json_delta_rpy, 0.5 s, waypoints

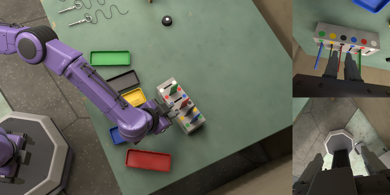R 357 -85 216, 0 0 -100, 0 -100 0, 94. L 743 150 106, 52 48 -71, -68 73 0, 19. Camera 694 -160 1098, -4 33 -94, 99 15 1

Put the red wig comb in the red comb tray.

{"right": {"position": {"x": 0.0, "y": 0.1, "z": 0.1}}, "left": {"position": {"x": 22.9, "y": 21.6, "z": -17.4}, "rotation": {"roll": 0.0, "pitch": 0.0, "yaw": -0.1}}}
